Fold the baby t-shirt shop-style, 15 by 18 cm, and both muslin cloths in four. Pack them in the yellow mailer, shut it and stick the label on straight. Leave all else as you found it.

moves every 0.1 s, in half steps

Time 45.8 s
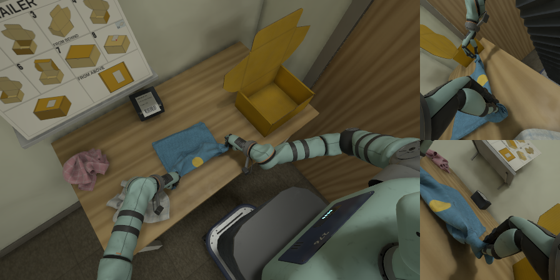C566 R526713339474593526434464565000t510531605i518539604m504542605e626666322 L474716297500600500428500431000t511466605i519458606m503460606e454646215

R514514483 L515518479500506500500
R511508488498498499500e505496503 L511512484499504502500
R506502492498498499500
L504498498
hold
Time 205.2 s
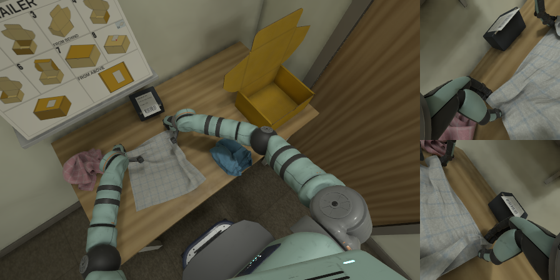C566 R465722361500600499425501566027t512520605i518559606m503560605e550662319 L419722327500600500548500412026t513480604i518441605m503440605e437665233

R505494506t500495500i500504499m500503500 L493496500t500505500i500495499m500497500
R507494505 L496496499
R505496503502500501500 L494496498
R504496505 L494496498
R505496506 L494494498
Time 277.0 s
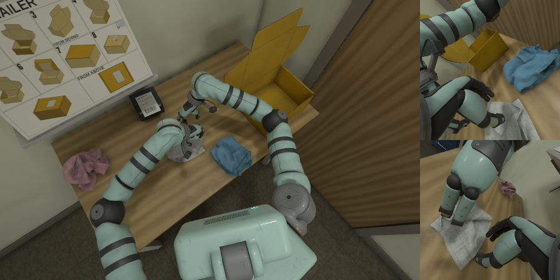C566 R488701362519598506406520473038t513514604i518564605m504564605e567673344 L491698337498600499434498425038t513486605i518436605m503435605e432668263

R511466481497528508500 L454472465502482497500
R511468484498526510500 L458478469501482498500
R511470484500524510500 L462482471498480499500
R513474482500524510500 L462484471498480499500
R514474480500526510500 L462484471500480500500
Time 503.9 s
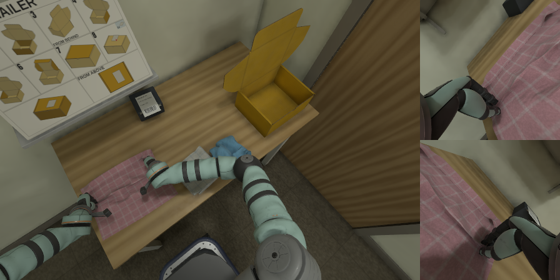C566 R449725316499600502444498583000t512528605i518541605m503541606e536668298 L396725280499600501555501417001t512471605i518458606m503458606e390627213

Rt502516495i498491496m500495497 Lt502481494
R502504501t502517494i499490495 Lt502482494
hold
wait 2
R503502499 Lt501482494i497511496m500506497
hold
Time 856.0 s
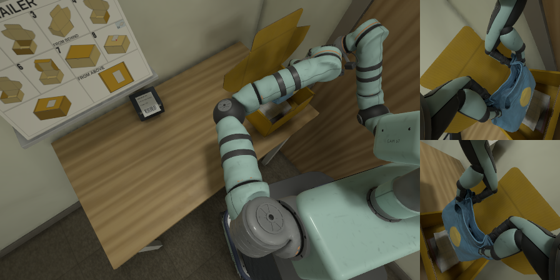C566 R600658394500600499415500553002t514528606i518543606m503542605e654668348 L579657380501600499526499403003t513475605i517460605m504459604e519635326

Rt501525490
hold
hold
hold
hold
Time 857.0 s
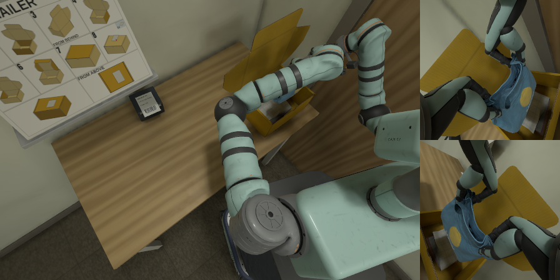C566 R601657394500600500416500554002t514528606i518543606m503542605e654668349 L580657379501600500525500403003t513475605i517460605m504459604e520635329

hold
hold
hold
hold
hold
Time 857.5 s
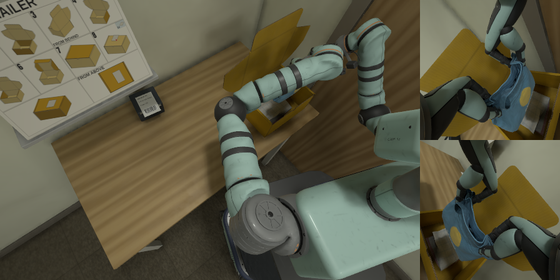C566 R601657394500600500416500554002t514528606i518543606m503542605e654668349 L580657379501600500525500403003t513475605i517460605m504459604e520635329

hold
R501500496 L501502496
R503506495 L503508495
R507512493 L506514492
R508518491500502500500 L510518490500502500500e500502500
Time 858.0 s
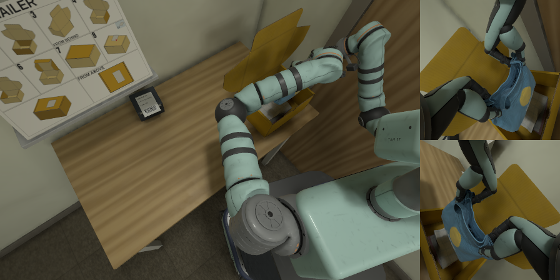C566 R602659393500600500416500554002t514528606i518543606m503542605e655669347 L581659379501600500525500403003t513475605i517460605m504459604e520636328

R510520490 L510518490e497494501
R508518491 L507518490
R506518492 L504520491500502500500
R504520491 L503522492
R503520492499502497500 L503520492
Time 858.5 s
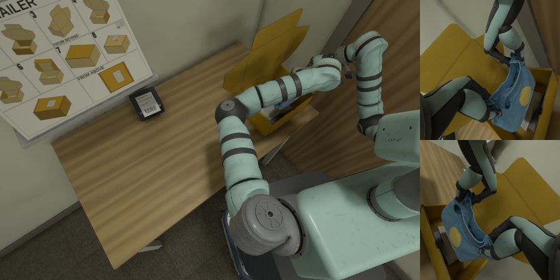C566 R604666392500600500416500555002t514528606i518543606m503542605e656675343 L584666377500600500524500403003t513475605i517460605m504459604e520637328

R503522492e490520486 L503522492
R501522491 L501522491
R500522493 L500522493
R502522494 L500522493498500499500
R502522494498500499500 L500522493
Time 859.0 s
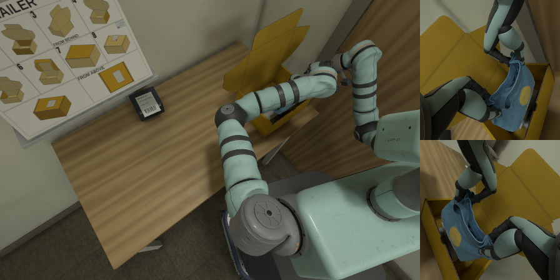C566 R605673391501600500417501555002t514528606i518543606m503542605e655680339 L584673376501600499524499403003t513475605i517460605m504459604e520642327

R502522494 L502522494
R501522496e489516485 L502522494
R499522494e487516484 L499522494498500499500
R500520493499500497500e489514485 L499522494
R502522494 L499522494
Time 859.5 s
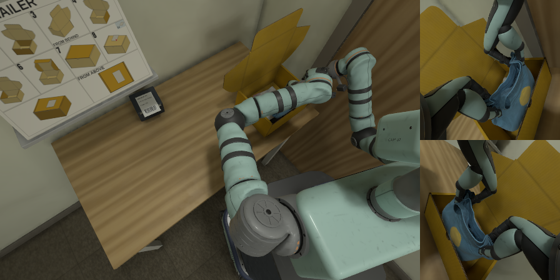C566 R606680389502600498417502555002t514528606i518543606m503542605e653684334 L585680375501600498524498403003t513475605i517460605m504459604e520646326

R501522496 L502522494
R499522497498500499500 L501522496498500499500
R501522496 L498522496
R499516497 L498516496
R498508496 L499510497
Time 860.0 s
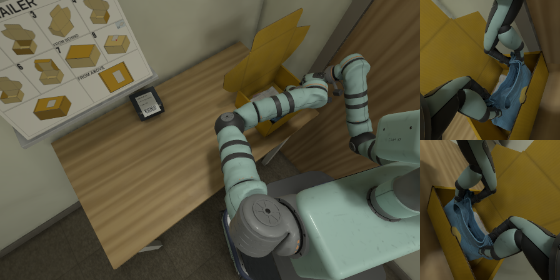C566 R606687389502600497417503555002t514528606i518543606m503542605e652687330 L585687375502600497524497403003t513476605i517460605m504459604e520650325

R499504497 L499504497
hold
hold
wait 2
R497500498 L496500499499500497500
R496504499498498499500 L494506501
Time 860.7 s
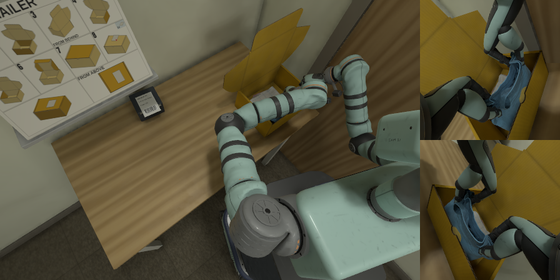C566 R606687389502600497417503555002t514528606i518543606m503542605e652688329 L585687375502600497524497403003t513476605i517460605m504459604e520650325

R495510504497498498500 L495510504497500498500
R493512507497500498500 L494514505495500497500
R492512509497500498500 L493514507
R492510509497500498500e482498505 L490510508497500498500
R489508509497500498500 L489508509497500498500
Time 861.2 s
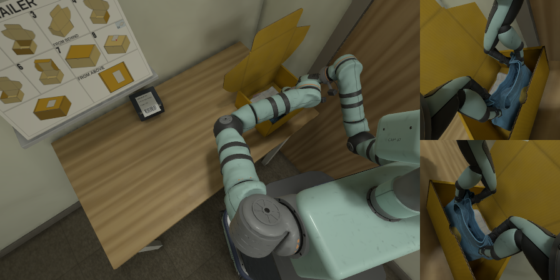C566 R605691391504600494416507554002t514528606i518543606m503542605e650688330 L584691377504600495524494403003t513476605i517460605m504459604e519652324

R488508511 L489508512497500498500
R489508512498500496500 L488508514497500498500
R489506512 L488508514497500498500
R488506514497500498500 L488506514498500496500
R488506514 L489506512
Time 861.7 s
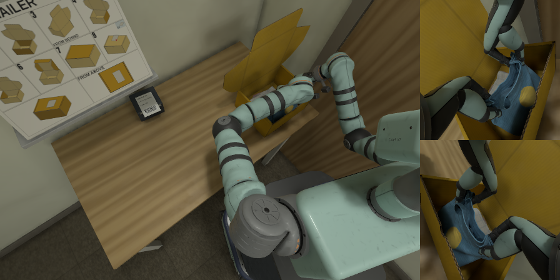C566 R601695396507599491416511554002t514528606i518543606m503542605e646686333 L581695381507599491524489403003t513476605i517460605m504459604e519653323

R488506514498500499500 L489508512498500499500
R489506512499500497500 L489508512497500498500
R489508512497500498500 L489506512497500498500
R489506512 L488506511
R489506512498500499500 L486508512498500499500
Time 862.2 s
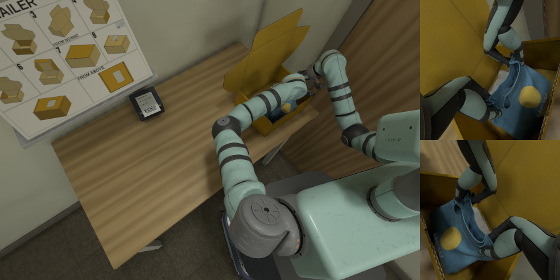C566 R598698400508599488417513554002t514528606i518543606m503542605e644683336 L578698385508599488523487404003t513476605i517460605m504459604e518653323

R489508512499500497500 L489508512497500498500
R489508512498500496500 L489508512
R490508510 L489508512499500497500
R490508510498500499500 L490508510498500496500
R490508510498500499500 L490510510497500498500
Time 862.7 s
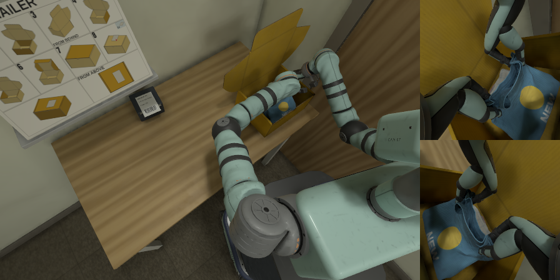C566 R596701403510598486417516553002t514528606i518543606m503542605e641681338 L575701389511598486523484404003t513476605i517460605m504459604e519654323

R490510510498500499500 L490510510
R490510510497500498500 L490510510498500499500
R490510510 L490512510497500498500
R490512510499500497500 L490512510
R492512509499500497500 L490512508498500499500
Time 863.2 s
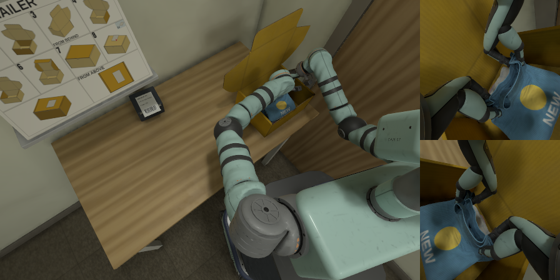C566 R593705407512598483417519553002t514528606i518543606m503542605e638678341 L573705393512598483523481405003t513476605i517460605m504459604e520654323

R492510509498500499500 L492512509497500498500
R493512507497500498500 L493512507
R493514507 L493512507498500499500
R493512507498500499500 L493514507499500497500
R494514505498500499500 L491514506499500497500
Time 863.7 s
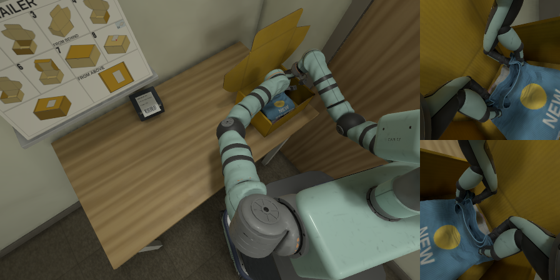C566 R591710410514597481417522552002t514528606i518543606m503542605e636675343 L571710395514597481522478405003t513476605i517460605m504459604e522655323

R494514505498502499500 L492516504497500498500
R494514505499500497500 L495516504
R496512502498500499500 L496510502498500499500
R497508501498500499500 L496506502
L498502499
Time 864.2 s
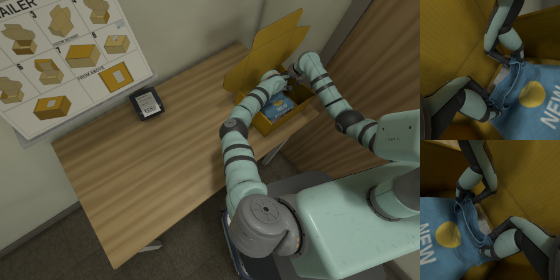C566 R590714411515597479418524552002t514528606i518543606m503542605e634673345 L570714397515597479522476405003t513476605i517460605m504459604e525656323

hold
hold
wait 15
R498496499 L498498499
R497498501502500501500 L497498501
R498498503 L494496501502500501500
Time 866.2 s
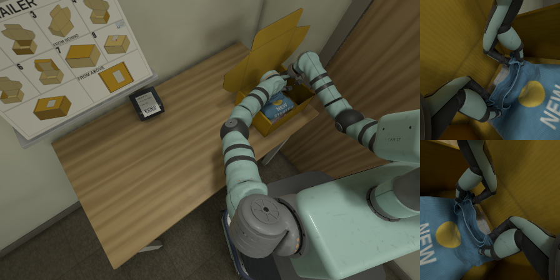C566 R590714412515597479418524552002t514528606i518543606m503542605e634673345 L569714398515597479522476405003t513476605i517460605m504459604e525656323

R497498505502500501500 L493498503503500502500
R497498505503500502500 L494498505
R495500504 L494498505502500501500
R498500503503502499500 L494498501503500502500
R497498501503502499500 L496498499
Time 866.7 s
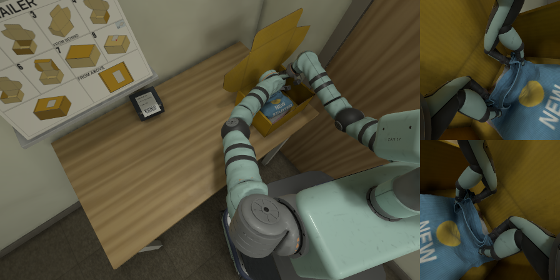C566 R589715414513597481418522553002t514528606i518543606m503542605e633672346 L568715399514597481522479405003t513476605i517460605m504459604e526655323

R498496499502500501500
hold
hold
hold
R499496497502500501500t501521492i498488495m501496497 L498496499t502478492i499510495m500503498
Rt500508496i500501499m501506499 L498496499502500501500t501490497i500497500m500493501
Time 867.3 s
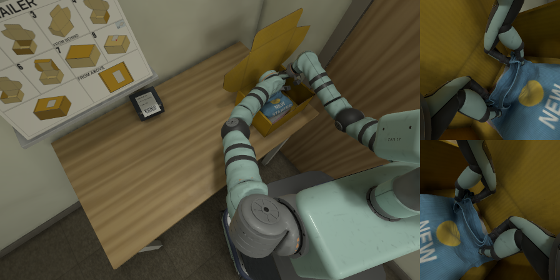C566 R588715414512598482418520553002t514528606i517543606m503542605e633672345 L568715400513597482523479405003t513476605i517460605m504459604e526655323

R498496499503500502500t499492499i501515500m501516500 L496494499505500503500t500505499i501482501m500483501
R497494501506500502500t499486499i502519500m500519500 L496494499505500503500t500511499i501479501m500480501
R497494501506500502500t499484500i501520499m500519500 L497494501505500503500t500514500i501478499m500480500
R497494501505500503500i500512499m500510500 L497494501505500503500t500509500i500487499m500489500
R497494501505500503500t500496500i500504499m500504500 L497494501505502503500t500503500i500495499m500496500
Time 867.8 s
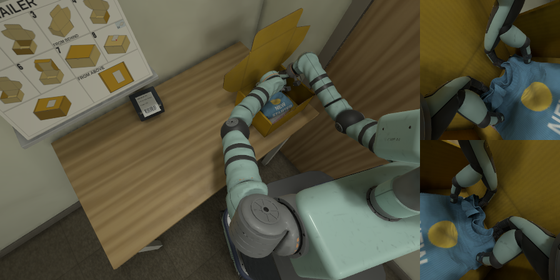C566 R588714415510598486417516554037t512515604i518564605m503564605e634673345 L567714401510598486523484404037t513485605i518435605m503436605e526655323

R497494501505500503500 L497494501505502503500
R496494499505500503500t500501500i500499500 L497494501505500503500i500501500
R497494501505500503500 L494494501507500505500i500501500
R497494501507500505500 L494494501507500505500
R497494501505500503500 L497494501505500503500
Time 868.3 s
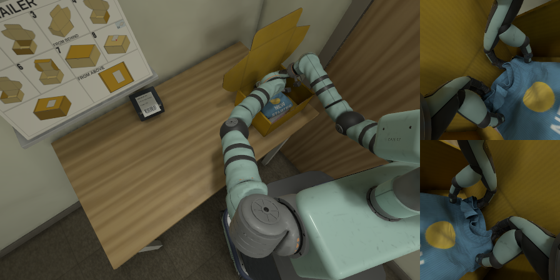C566 R587714416507599491417511554037t513514604i518564605m503565605e635675344 L566714402506599491523489403037t513486605i518435605m504436605e525655323

R497494501503500502500 L497494501503500502500
R497494501503500502500
L497496498502500501500
Lm500499499
hold
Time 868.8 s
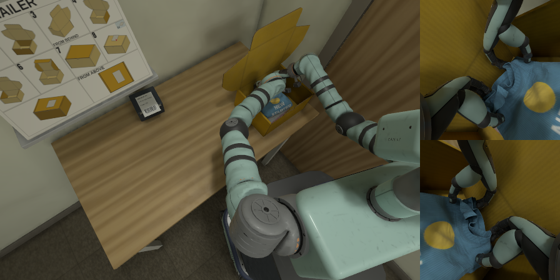C566 R587714417505600493417508555037t513514604i518564605m503565605e635675343 L566714402504600492523492403037t513486605i518435605m504436605e525655323

hold
R498492499503500499500 L498492499503498499500
R496486499504500501500 L497484501504498501500
R496478499507500505500 L494478501505500503500m500499501
R496472499508500506500 L494472501507500505500
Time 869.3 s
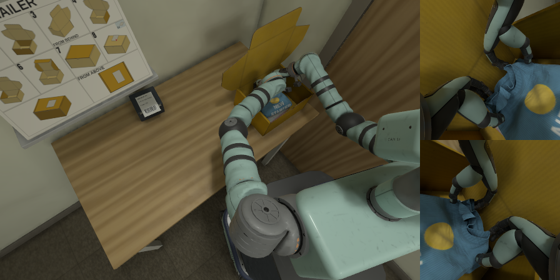C566 R586711417503600496417505555037t513514604i518564605m503565605e636676343 L565711403503600495524494403037t513486605i518435605m504436605e524655323

R497470501507500505500 L498470499508498503500e491486506
R498472499505500503500 L499470497508500503500
R499472497503500502500 L498472496
R501470496503500502500 L501470496502500501500m500501500
R501468496 L501470496503500502500
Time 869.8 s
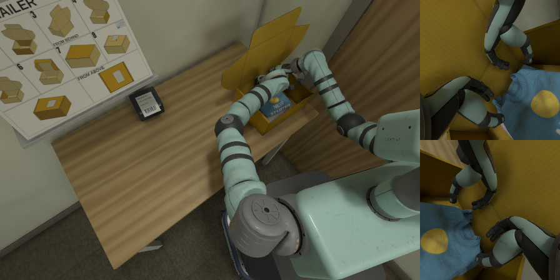C566 R586704418500600500416500555037t513514604i518564605m503565605e637676343 L565704403501600500524500403038t513486605i518435605m504435605e521652324

R501470496502500501500 L501470496
R501470496 L501470496502500501500
R502472494 L500472493
R500472493e493496503 L500472493
R501472491 L503472492
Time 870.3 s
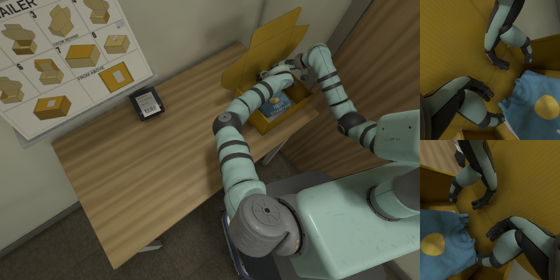C566 R586697417499600501416499555037t513514604i518564605m503565605e637676343 L565697403499600502524502403037t513486605i518435605m504436605e519650325

R501472491 L504472491
R504472491 L504472491
R505472489 L504472491498500499500
R505472489 L504472488
R506472487 L505474486
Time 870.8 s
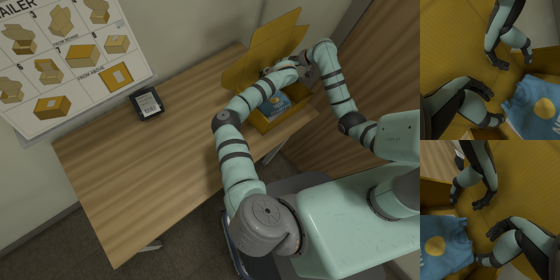C566 R587690415500600501416499555037t513514604i518564605m503565605e638675344 L567690401500600501524501403037t513486605i518435605m504436605e518647325

R506472487 L506474487
R507474486498500499500 L507474486
R507474486 L507474486
R505478489 L506478487
R502484490 L504484491
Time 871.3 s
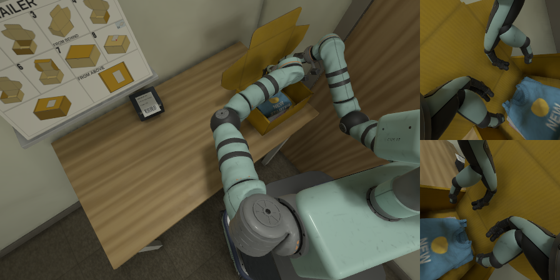C566 R590684412500600501416500555037t513514604i518564605m503565605e639675344 L569684398500600501524501403037t513486605i518435605m504436605e517646326

L502490494498500499500
hold
R499496497
R499496497
Rt500503500i500498500m500498500 Lt500497500i500502500m500503500
R500500493498500499500t500505500i500496500m500495500 L500500493498500499500t500495500i500504500m500505500
